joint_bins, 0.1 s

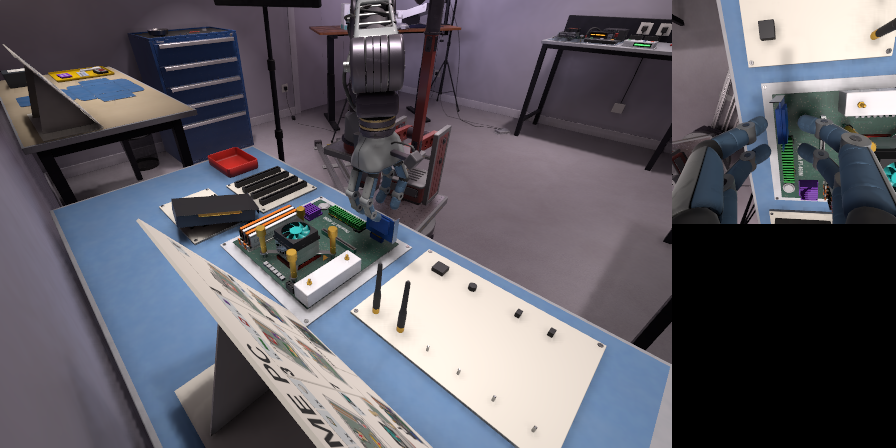R joints -33 48 52 5 82 44, 901 402 93, -8 4 -100, 97 -21 -8, 33, tips 18 -25 146, 18 23 146, -18 24 147, -18 -24 147. Torso joints 260. Base. Camera 1381 662 439, -65 -49 -59, -60 80 -1

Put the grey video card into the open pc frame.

129 128 127 128 129 126 71 128 127 128 128 130 128 128 130 128 128 126 127 128 128 128 128
